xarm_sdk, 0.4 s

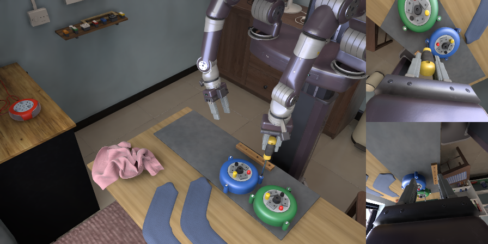R 360 -129 166, -1 45 -89, -100 0 1, 52. L 412 142 215, 1 0 -100, 59 -81 1, 31. Base. Camera 1125 474 976, -50 -55 -67, -74 67 0
right.set_servo_cartesian([360.4, -128.9, 165.6, 179.3, 26.7, -90.5])
right.set_gripper_position(475)
left.set_servo_cartesian([412.3, 142.3, 215.2, 179.4, -0.3, 35.9])
left.set_gripper_position(285)
base.move(0.0, 0.0, 0.0)

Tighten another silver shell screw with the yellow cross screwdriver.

right.set_servo_cartesian([360.5, -128.9, 165.3, 179.3, 26.7, -90.5])
left.set_servo_cartesian([412.9, 141.6, 215.5, 179.5, 0.2, 90.6])
left.set_gripper_position(133)
base.move(0.1, 0.0, 0.0)
